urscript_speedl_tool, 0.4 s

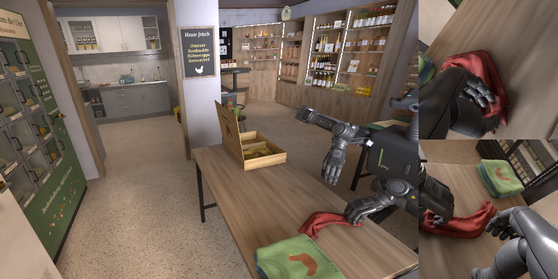R 555 579 760, 0 100 0, -62 0 -79, 62, tips 15 8 124, 21 85 125, 4 85 125, -12 86 121, -28 88 109. L 612 726 648, -1 100 0, 98 1 -21, 21, tips 15 -30 125, 21 -66 125, 4 -65 125, -13 -65 122, -28 -67 109. Base. Camera 1543, -2 42 91, 100 6 0

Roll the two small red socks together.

speedl(in_tool([0.000, 0.000, 0.000, 0.00, 0.00, 0.00]), a=5) # right
rq_move(90) # right
set_thumb([0.000, 0.000, 0.000]) # right
set_index([0.000, 0.000, 0.000]) # right
set_middle([0.000, 0.000, 0.000]) # right
set_ring([0.000, 0.000, 0.000]) # right
set_little([0.000, 0.000, 0.000]) # right
speedl(in_tool([-0.001, -0.014, 0.001, 0.00, 0.00, 0.00]), a=5) # left
rq_move(242) # left
set_thumb([0.000, -0.017, -0.002]) # left
set_index([0.000, 0.015, 0.000]) # left
set_middle([0.000, 0.016, 0.000]) # left
set_ring([0.000, 0.017, 0.001]) # left
set_little([0.000, 0.016, 0.000]) # left
set_base([0.000, 0.000, 0.000])
